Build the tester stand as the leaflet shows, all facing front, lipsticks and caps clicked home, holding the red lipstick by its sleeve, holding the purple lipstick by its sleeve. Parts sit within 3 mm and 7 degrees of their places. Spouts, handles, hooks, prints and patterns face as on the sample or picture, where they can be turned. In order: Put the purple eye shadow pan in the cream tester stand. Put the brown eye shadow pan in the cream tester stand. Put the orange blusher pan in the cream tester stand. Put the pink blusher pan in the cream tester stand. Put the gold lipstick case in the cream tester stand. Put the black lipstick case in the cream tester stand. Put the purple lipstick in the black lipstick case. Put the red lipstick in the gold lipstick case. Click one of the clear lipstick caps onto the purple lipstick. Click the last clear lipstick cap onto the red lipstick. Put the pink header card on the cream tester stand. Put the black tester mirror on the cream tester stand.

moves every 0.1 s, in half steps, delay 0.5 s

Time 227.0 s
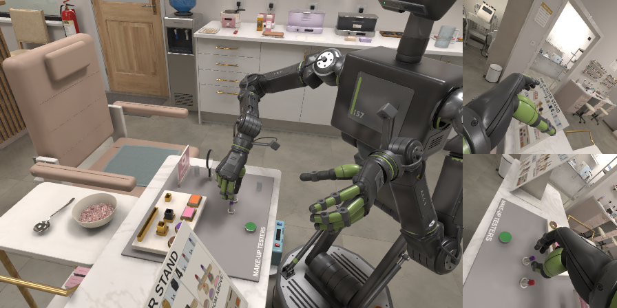C533 R507659435497600494446493416026t515526624i524567625m506567625r490540566l479539559e527609535 L539588354404529502508517598096t515512623i521394624m504394625r487393622l472396602e626644369

R502518501
R503508500
hold
hold
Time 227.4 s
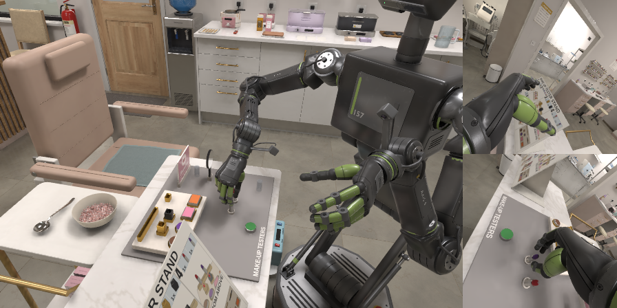C533 R506665435498600495446495416026t515526624i524567625m506567625r490540566l479539559e528611534 L539588354404529502508517598096t515512623i521394624m504394625r487393622l472396602e626644369

Rt500506500i500495500m500495500
hold
Ri500494500m500495500
Rt500505500i500494500m500495500
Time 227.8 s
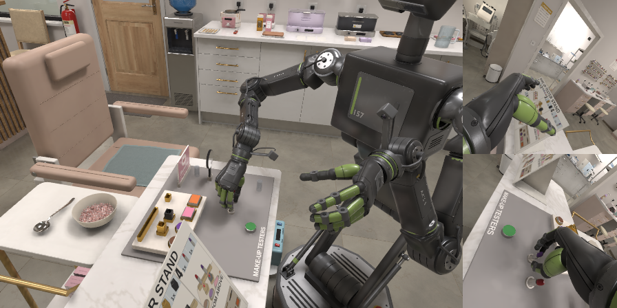C533 R506669435497600495446495416026t515526624i524567625m506567625r490540566l479539559e528612534 L539588354404529502508517598096t515512623i521394624m504394625r487393622l472396602e626644369

Rt500504500i500494500m500495500
Rt500504500i500494500m500495500
Ri500494500m500497500
Rt499500500i500494500m500500499
Rt500507498i499497499m500497499
